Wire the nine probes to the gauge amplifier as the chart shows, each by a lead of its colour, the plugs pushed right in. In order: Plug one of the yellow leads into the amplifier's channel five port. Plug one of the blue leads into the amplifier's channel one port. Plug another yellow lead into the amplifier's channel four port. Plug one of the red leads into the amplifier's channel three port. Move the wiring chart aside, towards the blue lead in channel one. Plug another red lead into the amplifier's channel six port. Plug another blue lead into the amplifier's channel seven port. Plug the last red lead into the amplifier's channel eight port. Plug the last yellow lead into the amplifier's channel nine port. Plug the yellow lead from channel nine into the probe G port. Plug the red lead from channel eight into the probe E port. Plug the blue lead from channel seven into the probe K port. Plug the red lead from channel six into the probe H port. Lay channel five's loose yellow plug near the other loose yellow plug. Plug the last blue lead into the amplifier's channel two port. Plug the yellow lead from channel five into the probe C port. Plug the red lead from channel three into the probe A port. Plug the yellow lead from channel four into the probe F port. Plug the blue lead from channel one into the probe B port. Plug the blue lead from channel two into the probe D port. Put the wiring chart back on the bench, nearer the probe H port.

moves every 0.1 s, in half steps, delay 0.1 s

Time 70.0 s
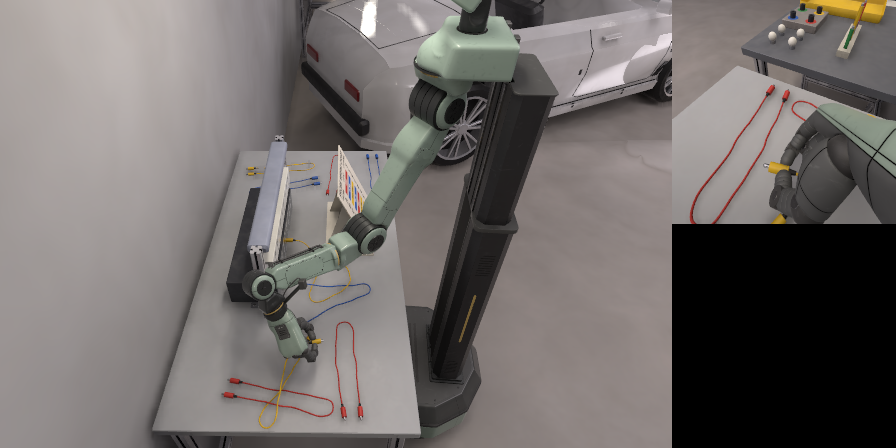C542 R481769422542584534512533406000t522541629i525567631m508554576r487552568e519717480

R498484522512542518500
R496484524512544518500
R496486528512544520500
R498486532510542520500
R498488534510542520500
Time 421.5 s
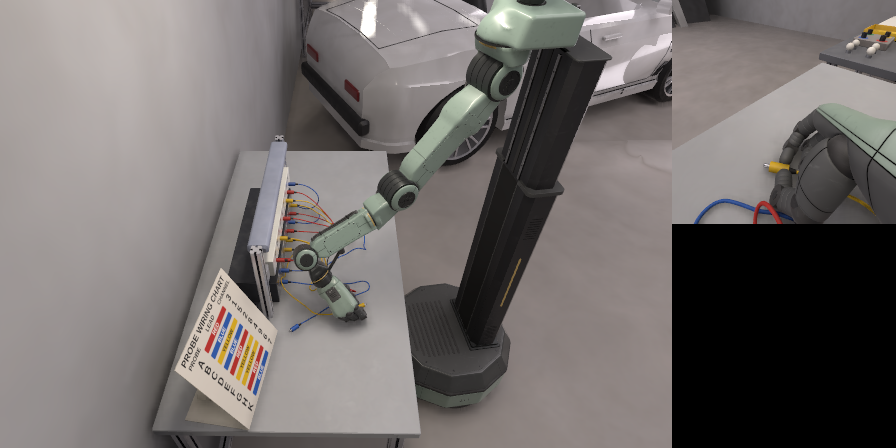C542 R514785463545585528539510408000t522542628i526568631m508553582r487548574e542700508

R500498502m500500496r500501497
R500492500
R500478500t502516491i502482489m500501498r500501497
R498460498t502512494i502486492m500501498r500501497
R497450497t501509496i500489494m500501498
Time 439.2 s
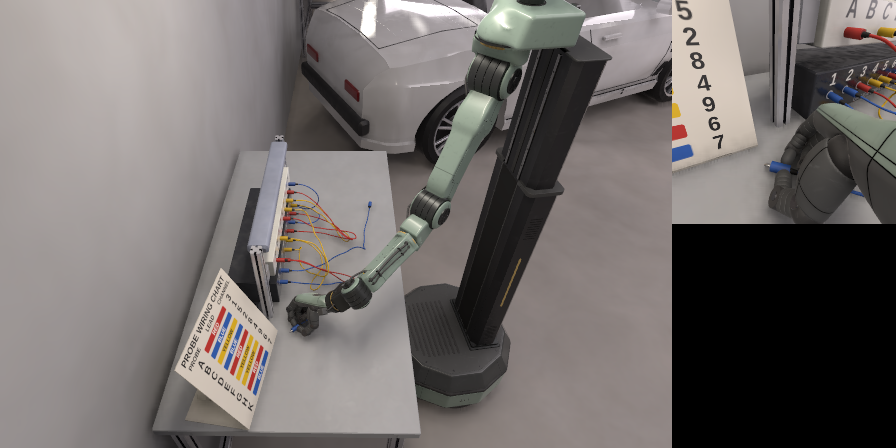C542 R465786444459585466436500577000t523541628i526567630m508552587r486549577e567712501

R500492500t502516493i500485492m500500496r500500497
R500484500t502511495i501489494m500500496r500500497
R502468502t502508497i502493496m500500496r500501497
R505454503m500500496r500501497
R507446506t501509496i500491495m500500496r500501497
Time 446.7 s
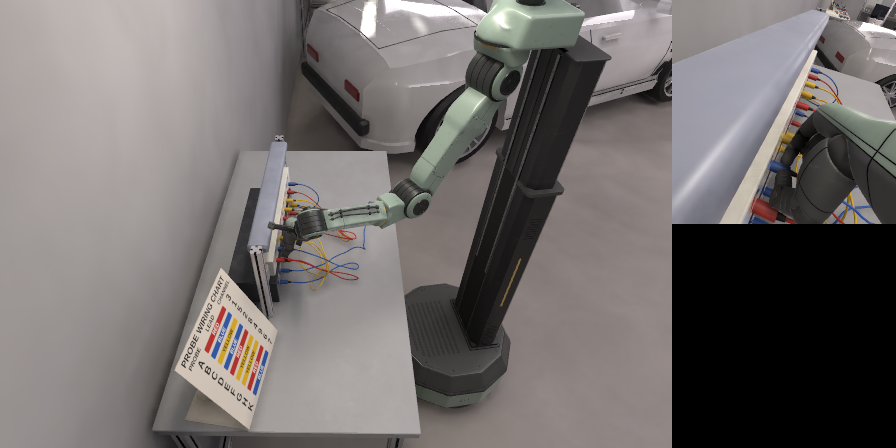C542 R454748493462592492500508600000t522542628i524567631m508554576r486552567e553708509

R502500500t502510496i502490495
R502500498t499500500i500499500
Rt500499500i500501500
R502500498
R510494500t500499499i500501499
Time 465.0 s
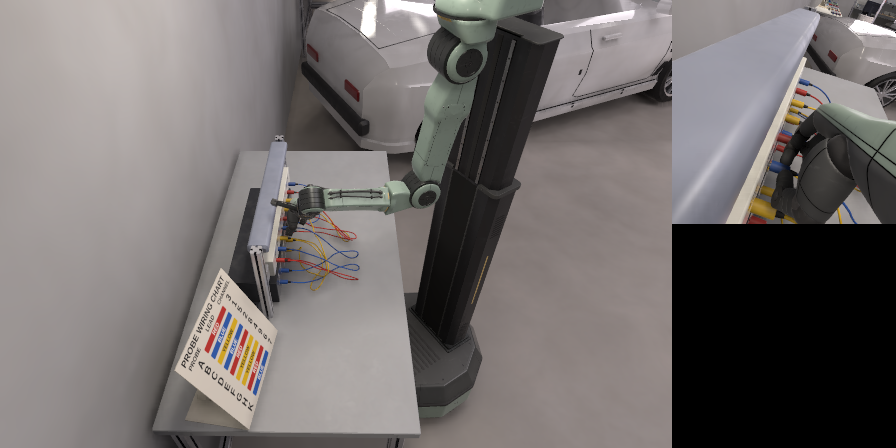C542 R455748517464593494506509599000t520542628i525567631m508555575r486552567e560703514

R481500499
hold
R491498498
R498500499
R503500500
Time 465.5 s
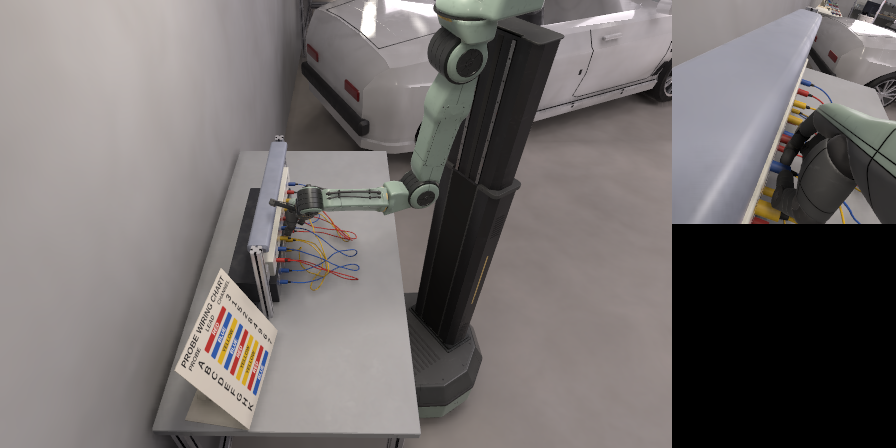C542 R454748517464593494505509599000t520542628i525567631m508555575r486552567e559703514

hold
hold
Rt504515493i503484489
R501500498t503510495i502488493
Rt501504499i501496498
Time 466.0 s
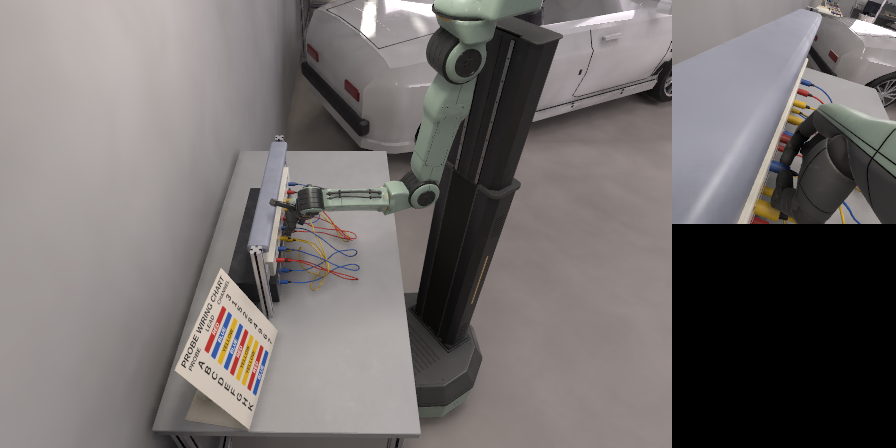C542 R454748517463593494505509599000t521542628i525567631m508555575r486552567e560703514

R500500497t499500500i501500500
R500500497t499499500i499501500
R502500497
R508496499t500498500i500501500
R516488499t500497499i500502499
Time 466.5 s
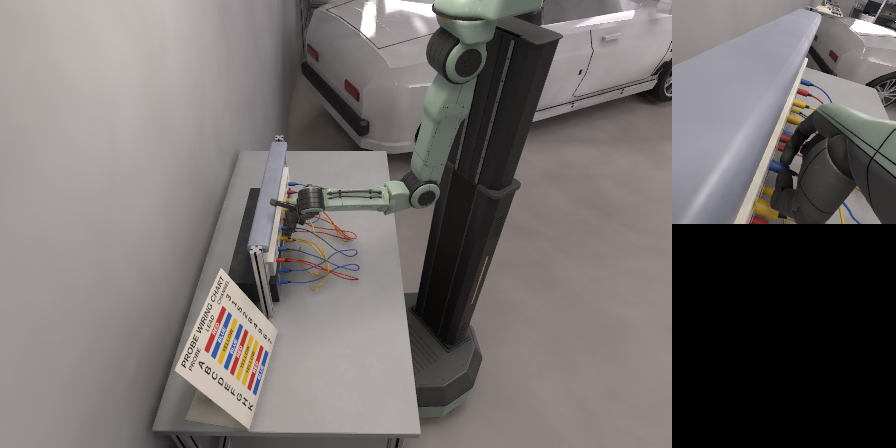C542 R455748516463593493505509599002t521541628i525569632m508555575r486552567e560703514

R531472498t500496500i499506499m500499504r500498503
R544458500t501498500m500499507r500499506
R553444502t501500501i499503500m500500507r500499506
R558436503m499500507r500499507
R552438501t501501500m499499506r500499505
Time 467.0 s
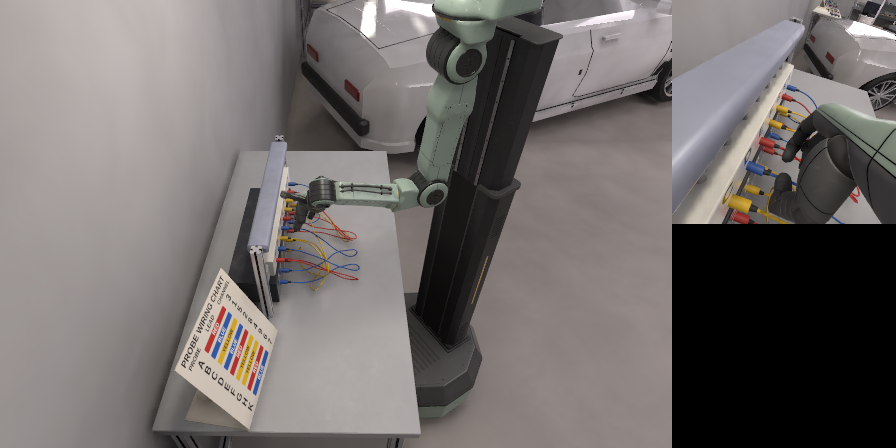C542 R464739516463593493505509599008t521537628i524575631m508554582r486551573e567703516

R540448500m500499505r500498505
R527464500m500499503
R516478499
R506490499m500500501
hold
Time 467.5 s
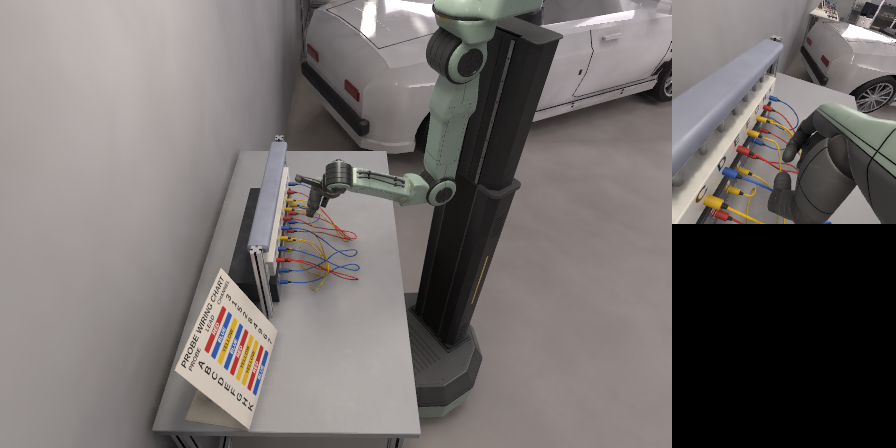C542 R474726516463593493505509599006t522538628i524575631m508552589r486548579e572703518

R500500500
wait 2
Rt500497505i499505506m500500505r500500501
Rt500485516i498520517m499503524r500498515
Rt499466520i501538518m498528549r498512546
Rt499458513i503538510m497564551r497547562
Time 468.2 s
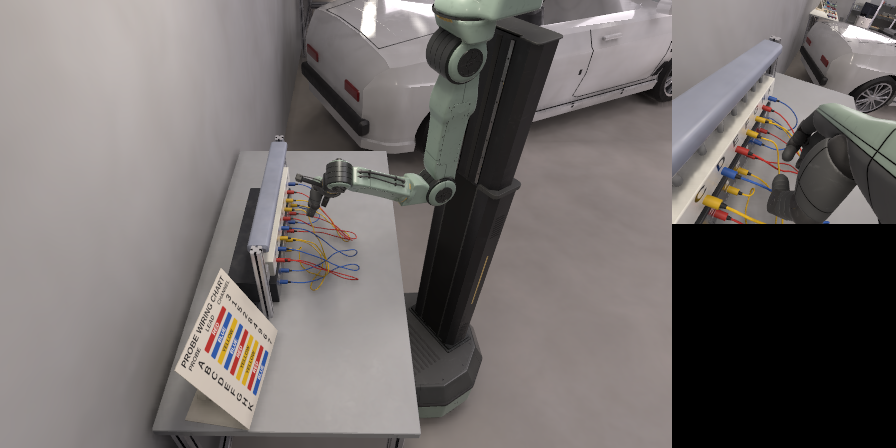C542 R475726516463593493505509599016t522533636i523583641m508552599r487547584e572703518

Rt499468503i505527500m499560531r497574545
Rt498483498m500538508r499563516
Rt498493498m500518500
Rr501511498
hold
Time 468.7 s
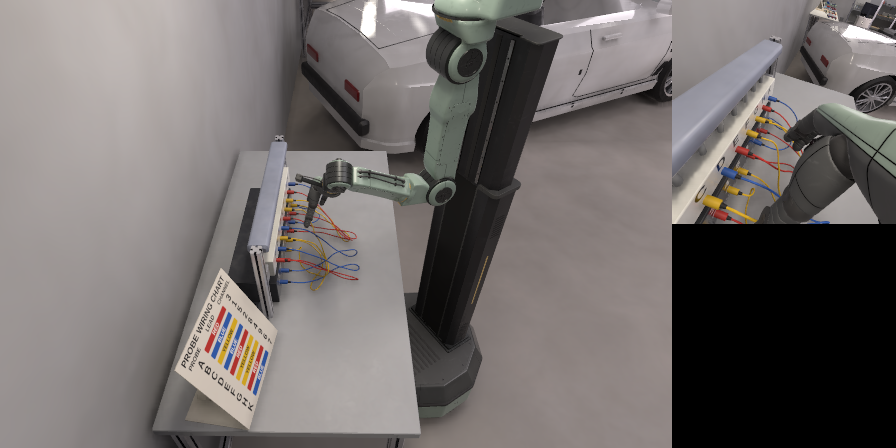C542 R475726516463593493505509599115t520488648i527623650m505620650r483623646e572703518

hold
hold
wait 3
B505500501
B516500501
B527500496
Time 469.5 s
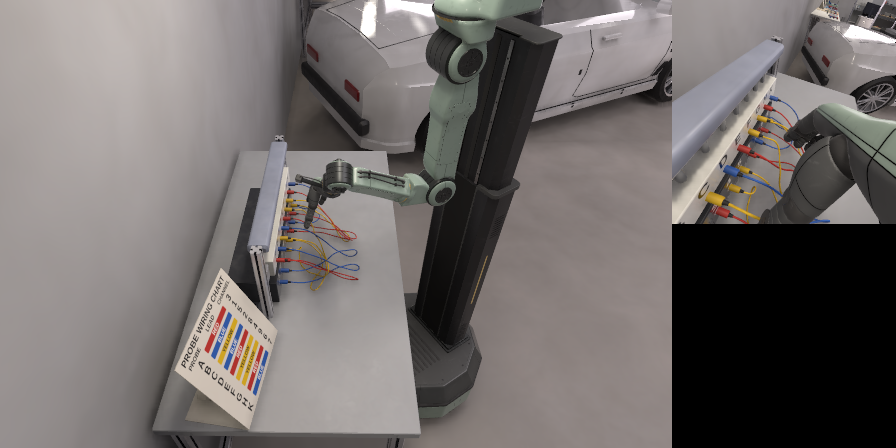C542 R474726514463593493504509599115t519487647i527623650m505625650r484626645e572703518

B531499489
B524499489
B511499491
hold
hold
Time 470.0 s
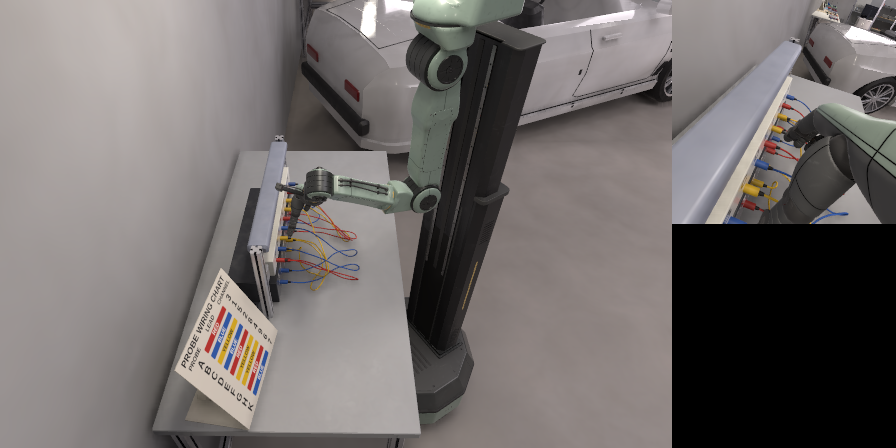C542 R462727508464593494505509599115t519487647i527623650m505625650r484626645e561703511

hold
hold
hold
hold
hold
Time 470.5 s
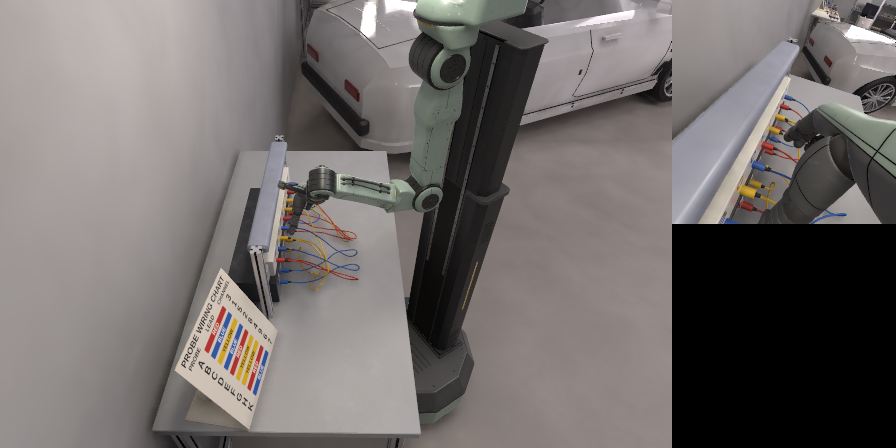C542 R463726508464593493505509599115t519487647i527623650m505625650r484626645e562703511

hold
hold
B500500500
hold
hold
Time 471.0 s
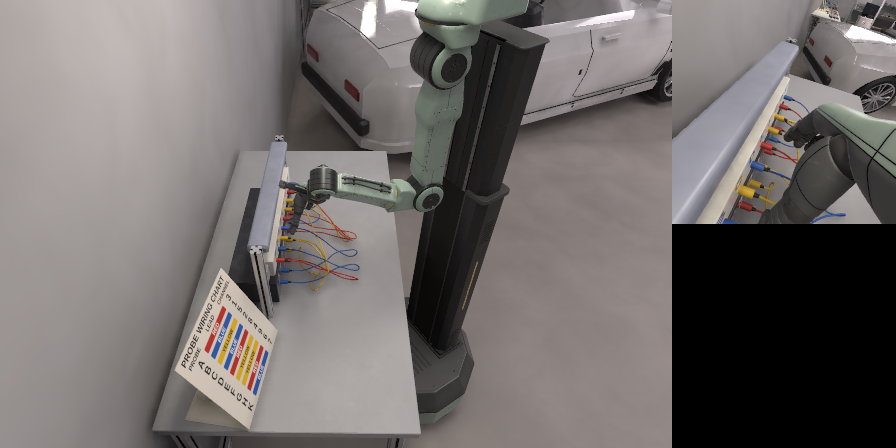C542 R464726509464593493505509599115t519487647i527623650m505625650r484626645e562703511

hold
hold
hold
hold
R498488499500496500500t500507501i500498500m500498500r500497500
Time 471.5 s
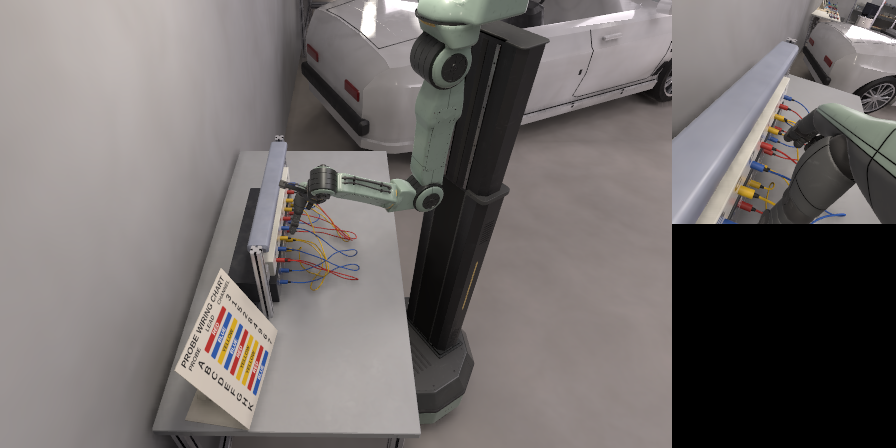C542 R464726509463593493505509599115t519487647i527623650m505625650r484626645e562703511

R497472498502492501500t500511501i500495500m500494500r500494500
R492448494503484502500t500512501i500492500m500491500r500491500
R483428490502474504500t500511500i500494498m500490500r500490500
R469416482503466502500t500510500i500496498m500490500r500490500
R456416475506462499500t500510500i500496499m500490500r500490500
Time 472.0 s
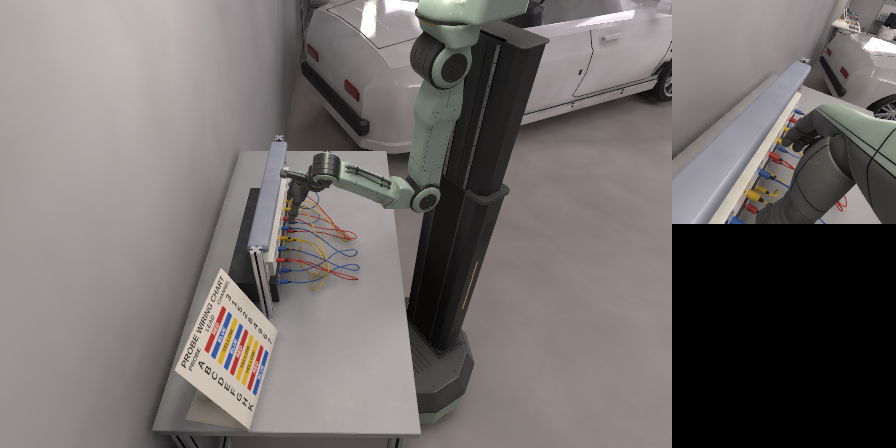C542 R461713507463592489488507599091t519503649i527611650m505615650r484614645e559703510

R438424469505460496500t500511500i500493500m500489500r499490500
R423438466505460496500t500511500i500490500m500489500r499489500
R415450464506462495500t500511500i500489500m500489500r500489500
R408458462505462494500t500510500i500490500m500490500r500489500
R406464463503464492500t500508500i500490500m500490500r500489500
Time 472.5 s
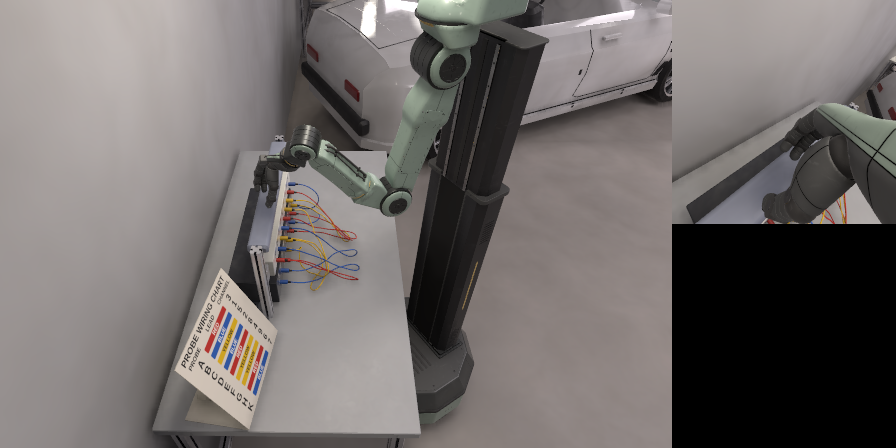C542 R442695497473595482453504588059t519519649i527599650m505597650r484597645e537701503

R404468462503464492500t500501500i500490500m500495500r500495500
R402472460502462494500t500501500i500495500m500495500r500496500
R405476460499460494500t500497500i500499500m500499500
R416482455498456493500t501507499i500497499m500497499r500498500
R431492449496452495500t500501500i500499500m500499500
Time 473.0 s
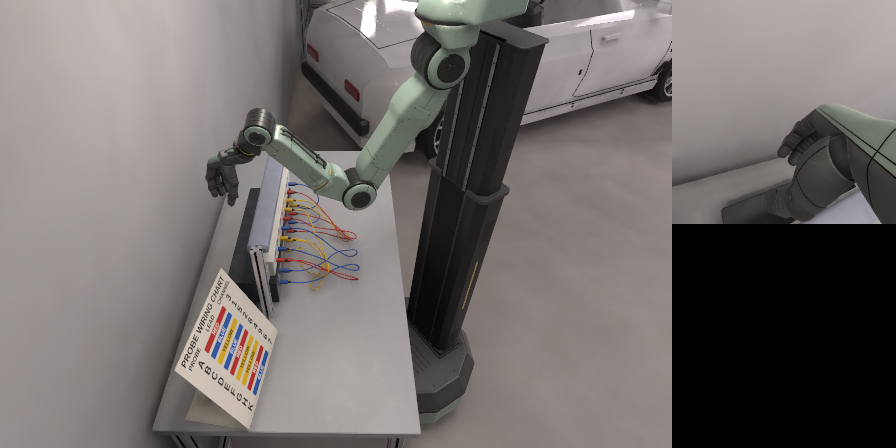C542 R416687486490597477424507564047t519523649i527589650m505589650r484588645e511690498

R452510437494450495500t500503500i500498500
R471526424492454497500t500512498i500493499m500496499
R484536414491460496500t500501500i501500500m500499500
R490542406493468492500t500496501i500501501
R491544401497478490500i500503501
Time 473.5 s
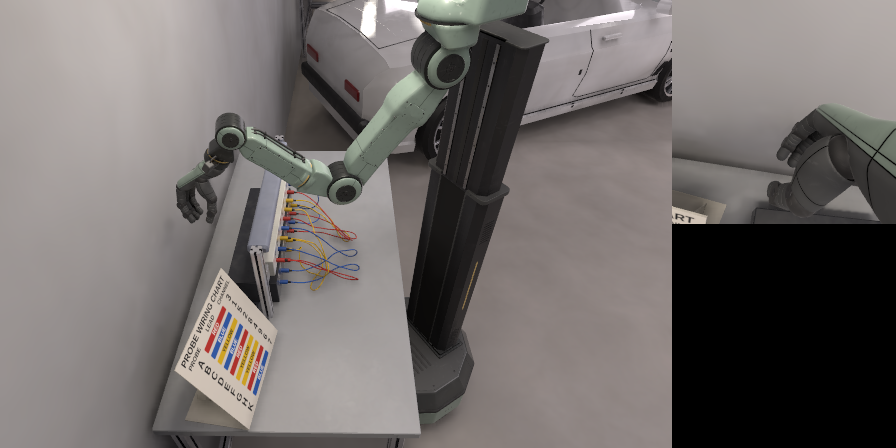C542 R406691466508595471405515526035t520531648i527585649m505586649r484588645e500684496

R489540397501484488500
R491534394505488486500t500499500
R494528394507490488500
R498522392511492488500
R505518392514494488500
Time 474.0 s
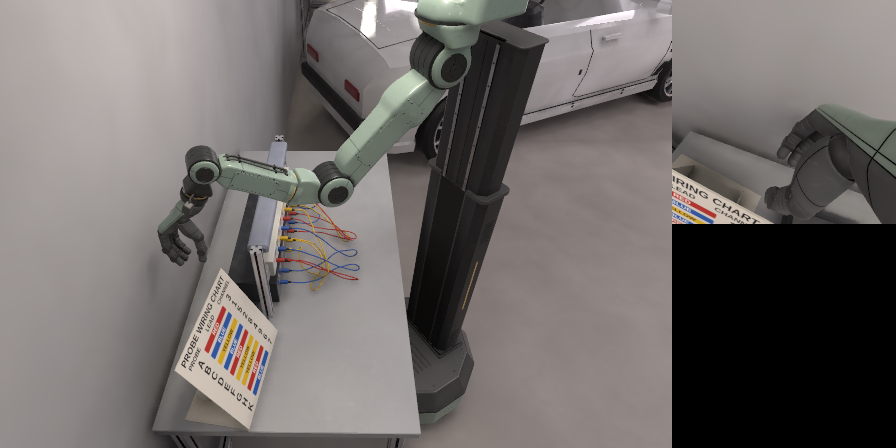C542 R404700438523595478404527512042t520526649i527587650m505586650r484587645e494675484

R514514391516496489500
R523514395516496492500
R528514411515496493500
R527516433512498497500
R520518463507498498500
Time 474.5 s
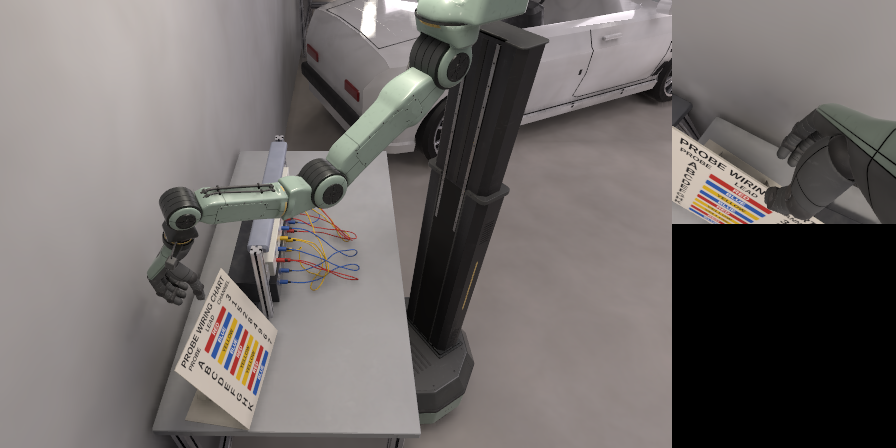C542 R409704411533594493407534512042t520526649i527587650m505586650r484587645e489659464

R515520486
R506512499
R502504501
hold
hold
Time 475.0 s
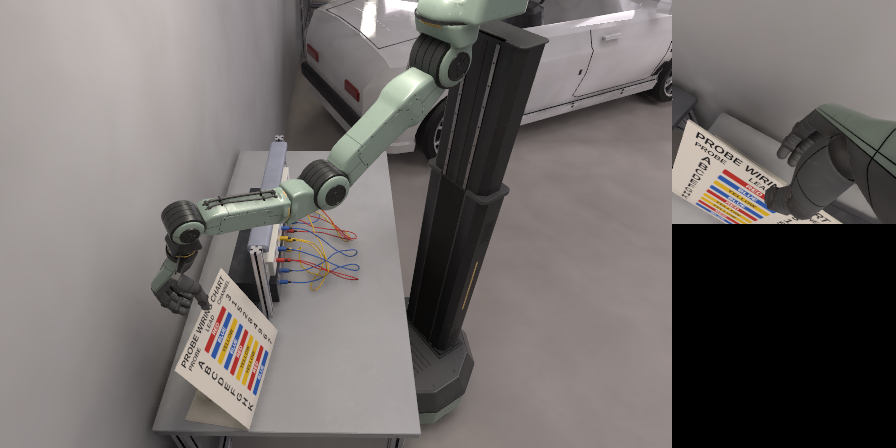C542 R412707408534594495407535512042t520526649i527587650m505586650r484587645e490657461

R503508500
R506516502
R510528503
R516540502
R519544501
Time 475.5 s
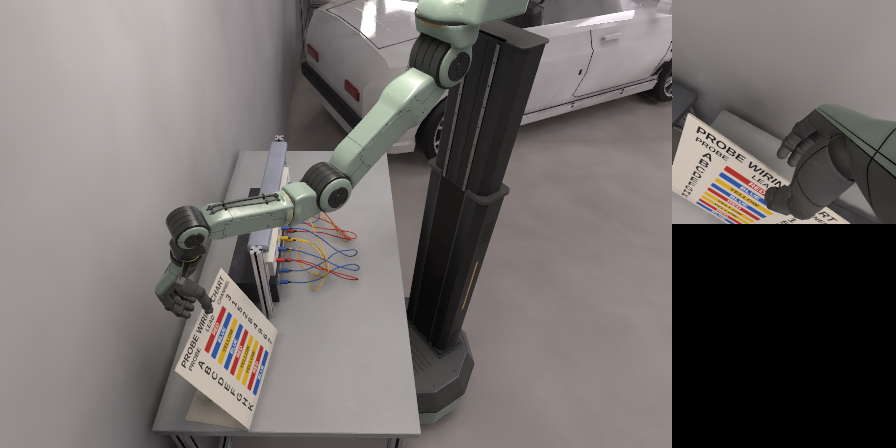C542 R414712408534594495407535512042t520526649i527587650m505586650r484587645e491660461

R516542499
R513532499
R507520500
R503510500
hold
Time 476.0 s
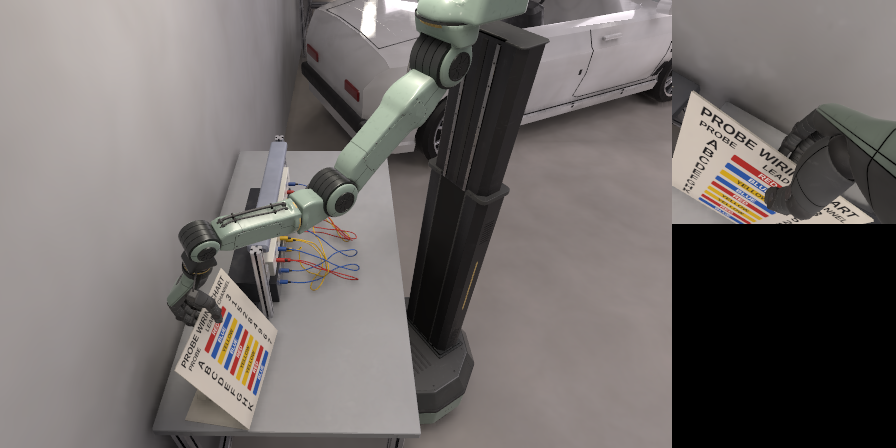C542 R417721408534594495407535512042t520526649i527587650m505586650r484587645e495665463

hold
Rt500502500i500498500m500499500r500499500
Rt500506500i500494500m500495500r500495500
hold
Rt500505500i500494500m500495500r500495500
Rt500505500i500494500m500495500r500496500
Rt500504500i500494500m500495500r500496500
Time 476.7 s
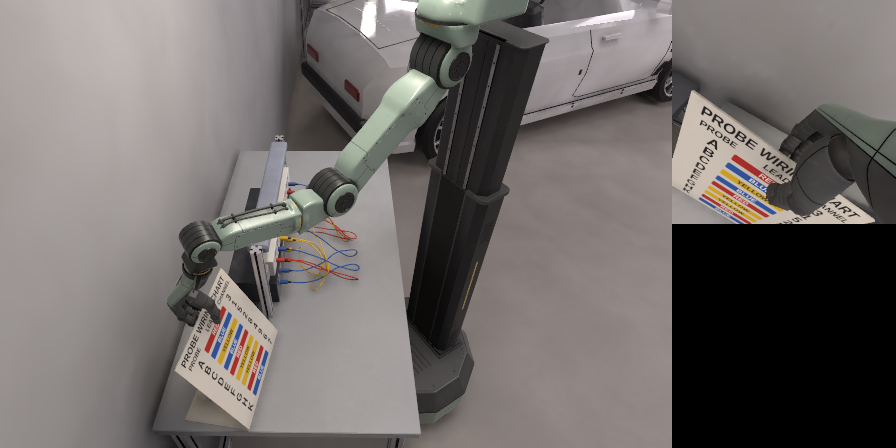C542 R417721408534594495407535512030t520532649i527580650m505581650r484582645e495665463

Rt500505500i500494500m500495500r500496500
Rt500504500i500494500m500495500r500496500
Rt500505500i500494500m500495500r500496500
Rt500505500i500494500m500495500r500496500
Rt499505500i500494500m500495500r500495500
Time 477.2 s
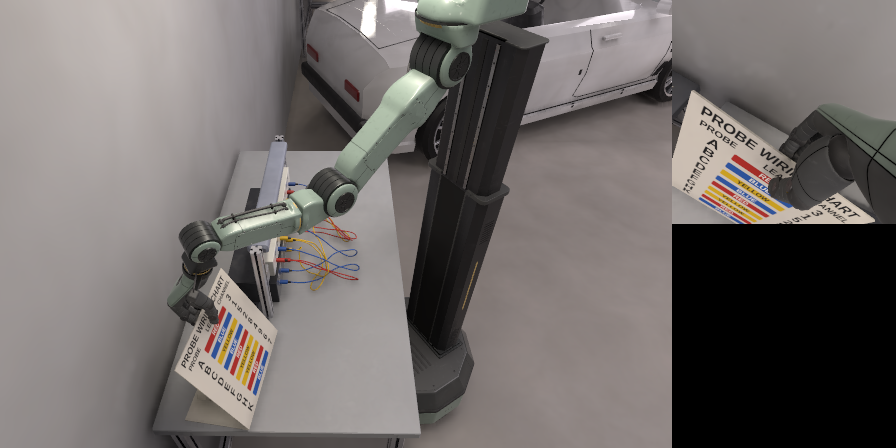C542 R417721408534594495407535512014t520539649i527571650m505573650r484576645e495665463

Rt499505500i500493500m500495500r500495500
Rt500505500i500499499m500495500r500495500
Rt500505500m500495500r500495500
Rt500501500m500495500r500495500
Rt501506498i500492499m500499499r500493500
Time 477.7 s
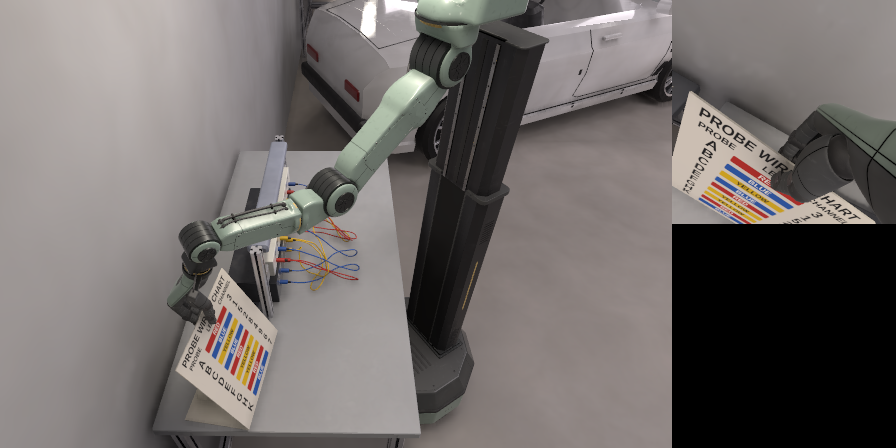C542 R417721408534594495407535512001t519546649i527566650m505566650r484568645e495665463

Rt501513495i500489497m500498497r500493500
Rt502518493i499487496m500496497r501497499
Ri499489496m500497498r501497499
Rt502518493i499489496r501497499
Rr500497499
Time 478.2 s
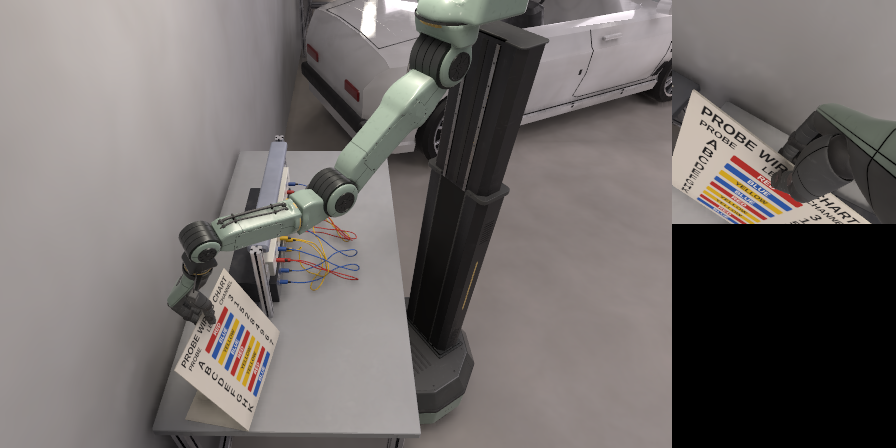C542 R417721408534594495407535512000t520546648i527563650m505564648r484563646e495665463

hold
Rr500497498
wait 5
R499498502
hold
hold
R502498501t501517494i499488495m500498500
hold
R500496500
R500492500
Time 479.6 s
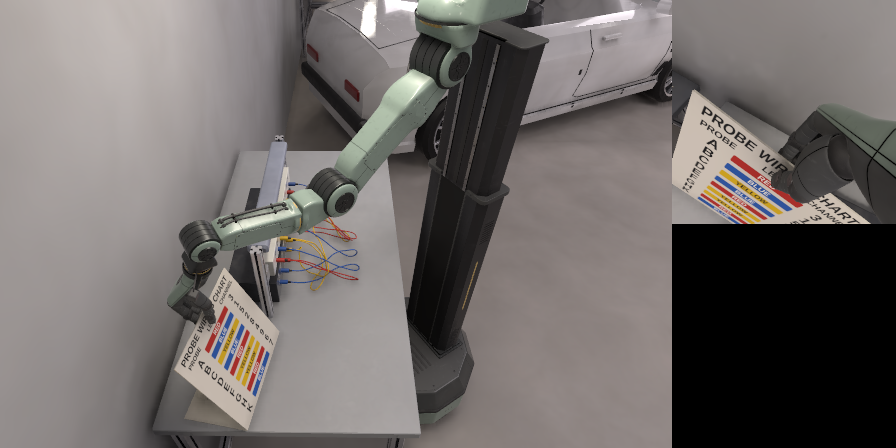C542 R417721408534594495407535512000t519546648i527563650m505564649r484563645e495665463

R500484500
R500476500
R503468500
R512460501
R524454501
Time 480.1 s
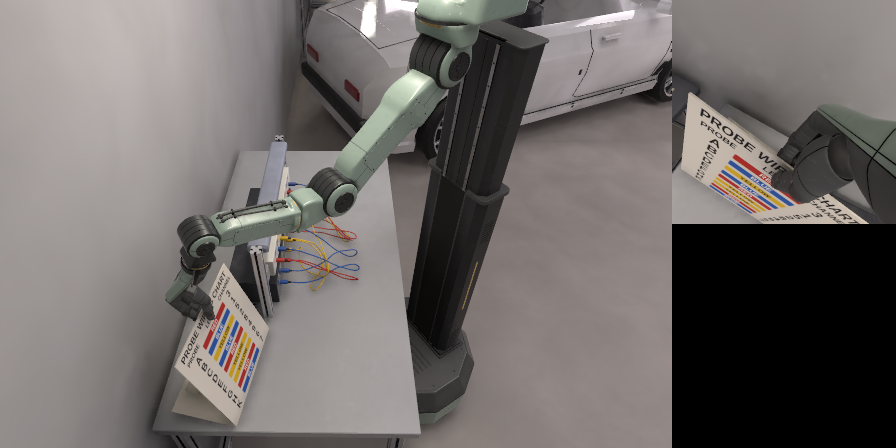C542 R417716408534594495407534512000t519546649i527563650m505564649r484562645e495664462

R543454499502500501500
R557460500502498504500
R570470499502498507500
R573476499503498510500
R571486498503498512500
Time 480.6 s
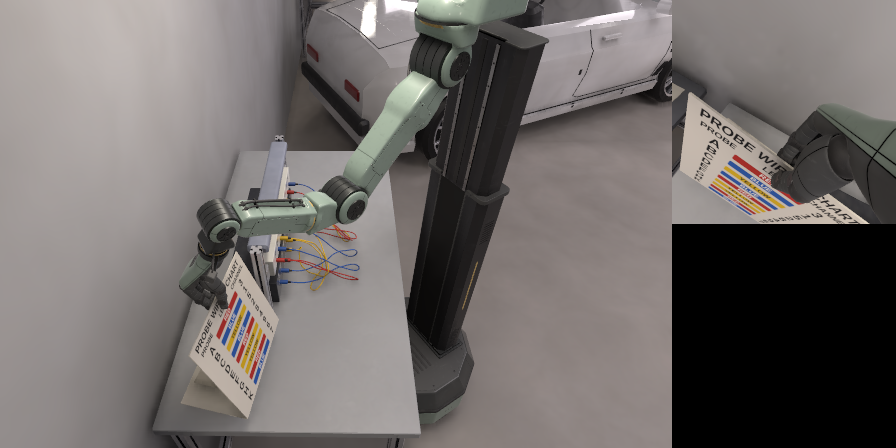C542 R429705408530595496405530512000t519546649i527563650m505564649r484562645e503672463

R566494499503500512500
R548498498502500511500
R533498499501498508500
R526500502501498506500
R522500501501500506500
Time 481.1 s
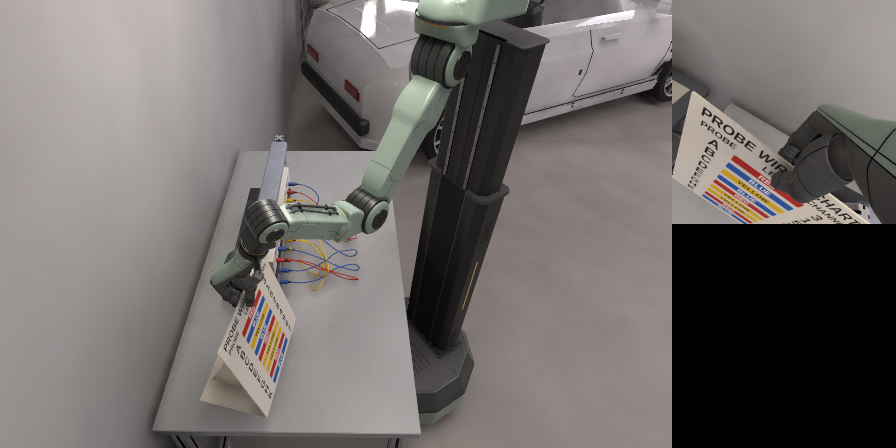C542 R444703408518598498402518512000t519546649i527563650m505564649r484562645e516682465

R514498501
hold
Rm501500500
hold
hold
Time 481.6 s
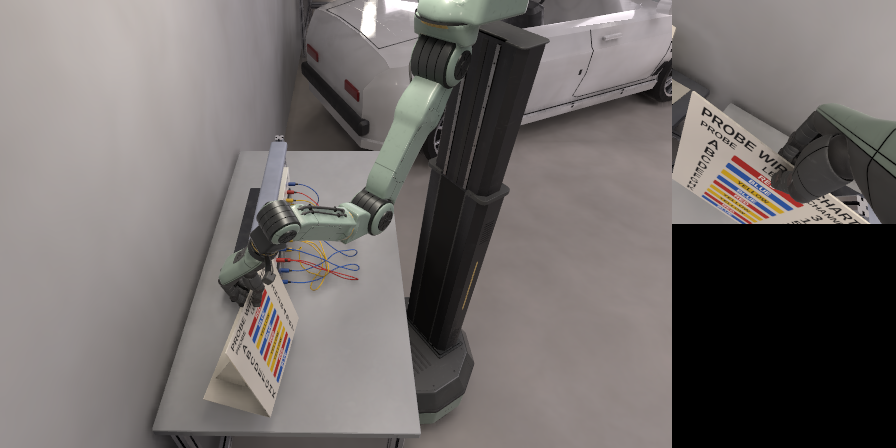C542 R447703408515599498402515512000t519546649i527563650m505564649r484562645e519684466

hold
R501500498
R499500494 B499500498
R499498492502498501500 B497500496
R497498490 B496500494
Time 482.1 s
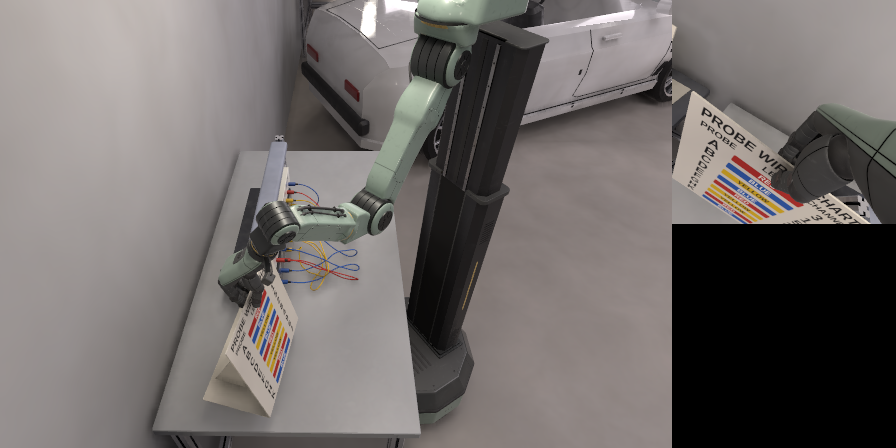C542 R447703408515599498402515512000t519546649i527563650m506564649r484562645e519684466

R498498489500498500500 B495500493
R497496483 B493500491
R498496479500498500500 B491500489
R498498474500496500500 B491500487
R500498471499496502500 B490500486
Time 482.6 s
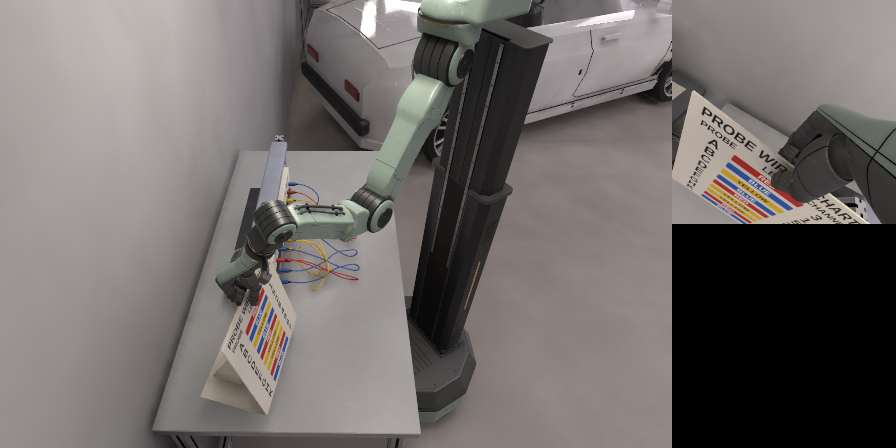C542 R445703410515599499402515513000t519546649i527563650m506564649r484562645e519682467

R501498467497496501500 B488500485
R501498462498494499500i499487495 B487500484
R503498459500492500500 B487500482
R501498456499494502500 B486500481
R502498454499494502500 B485500480
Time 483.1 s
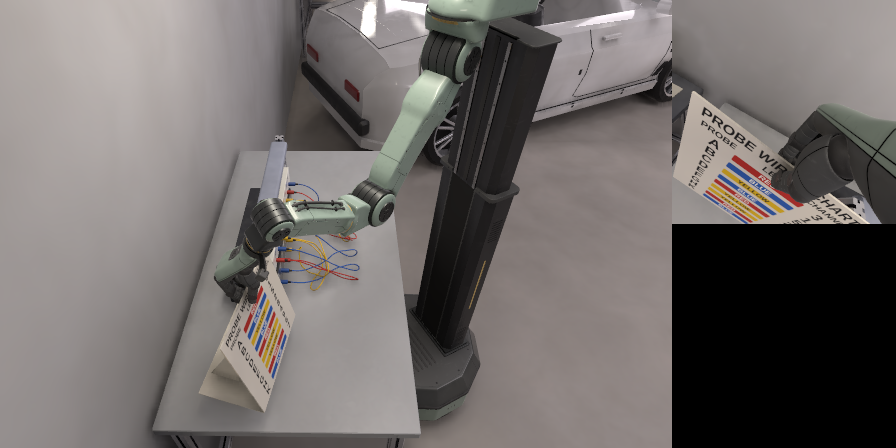C542 R444703411515599498402515514000t519546649i526563650m506564649r484562645e520678468

R503496451500492500500 B485500479
R503496449500492500500 B485500479
R503498447499492502500 B484500479
R506500445499492502500 B483500478
R505498445498492499500 B483500478
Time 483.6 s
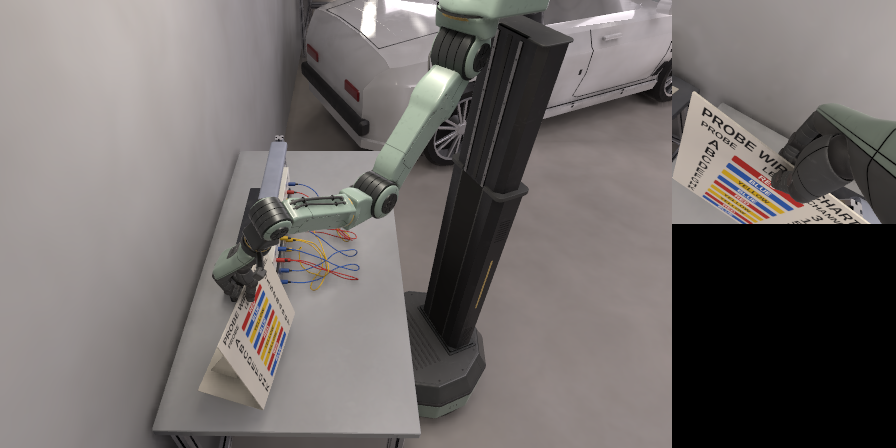C542 R443703412515599499402515515000t519546649i526563650m506564649r484562645e522672470

R506496445498490499500 B484500478
R506496443499490502500 B484500478
R507498444499492502500 B484500479
R508498445500492500500 B485500480
R509498445500492500500 B486500480
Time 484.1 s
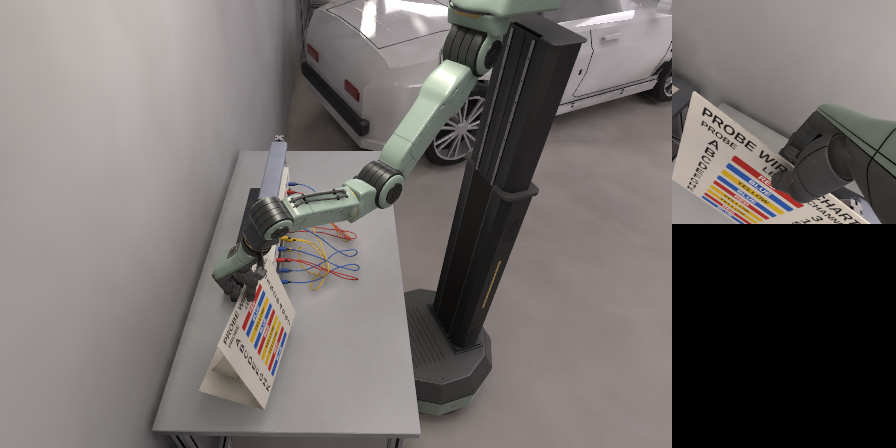C542 R443703412515599498402515514000t519546649i526563650m506564649r484562645e525665471

R509498448497492501500 B486500481
R507498451497492501500 B486500482
R508496452500492500500 B487500483
R511498455500494500500 B488500484
R509498457497494501500 B490500486
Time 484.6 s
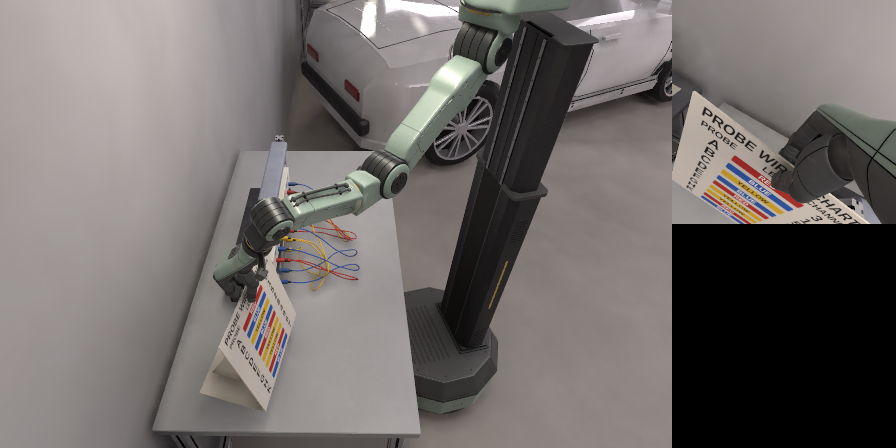C542 R444703412515599499402515514000t519546649i526563650m506564649r484562645e527656471

R510498459498494501500 B491500488
R509498463500494500500 B492500489
R509500467500494500500 B493500491
R508496471 B494500493
R510498478500496500500 B495500495
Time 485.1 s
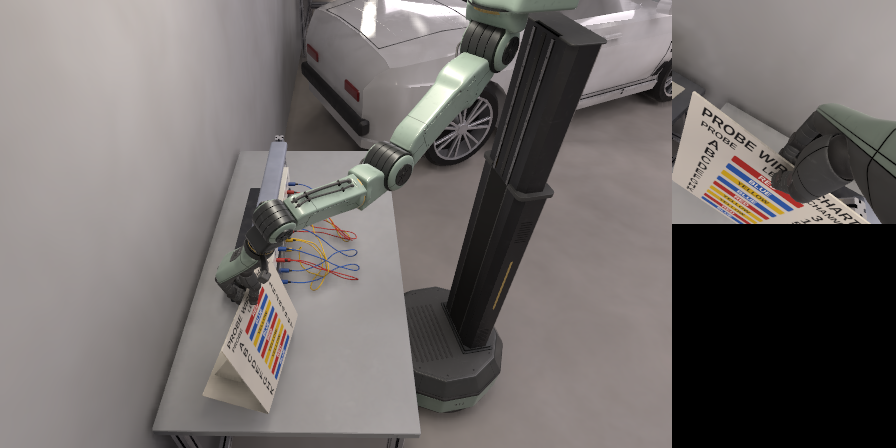C542 R445703410515599498402515513000t519546649i526563650m506564649r484562645e529650470

R509498482i500486494m499500500r500499499 B497500496
R508498485500498500500
R505498489500498500500
R504500491
R505500495500498500500
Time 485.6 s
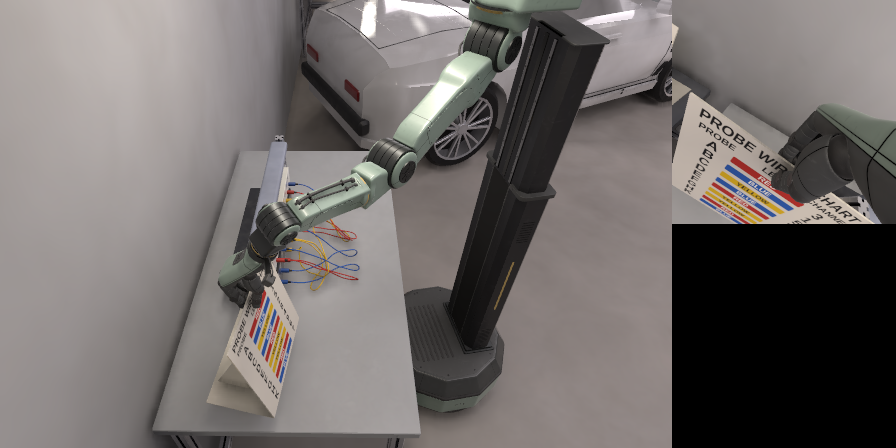C542 R447703407515599499402515511000t519546649i527563650m505565650r483563645e530647469

hold
hold
hold
hold
R506498508
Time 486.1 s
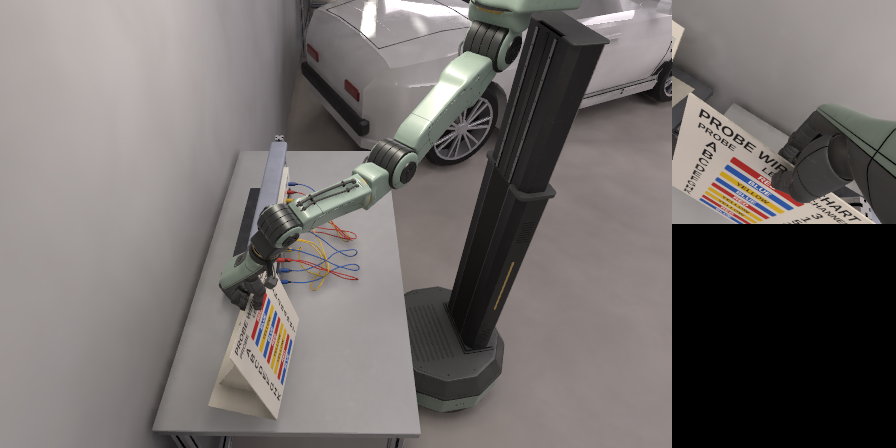C542 R448703406515599499402515510000t519546649i527563650m505565650r483564645e531648469

R516496517500502502500
R521496514
R528496505
R539496500500500500500
R552496499
